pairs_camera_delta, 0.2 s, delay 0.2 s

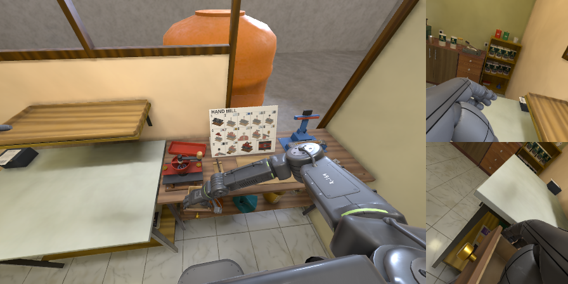R -71 295 647, 0 71 70, -100 1 0, 81, tips 12 -20 99, 18 96 101, 4 94 104, -10 94 99, -24 87 86. L -467 -13 272, -37 -15 92, 90 -32 31, 81, tips 13 10 103, 18 -89 104, 3 -89 105, -11 -90 102, -24 -88 86. Base. Head -9 46. Camera 738, 0 -70 -72

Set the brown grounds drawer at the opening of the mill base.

R: position x=-65 y=+8 z=+6 rotation rx=+0.3 ry=-9.1 rz=-9.2 thumb thumb_x=-3 thumb_y=+12 thumb_z=+4 index index_x=-1 index_y=-12 index_z=+4 middle middle_x=+0 middle_y=-10 middle_z=+2 ring ring_x=+1 ring_y=-4 ring_z=+2 little little_x=+0 little_y=+0 little_z=+1 | L: position x=-1 y=+0 z=+0 rotation rx=+0.0 ry=+0.0 rz=+0.0 | base forward=+0 left=+0 turn_left=+0.0
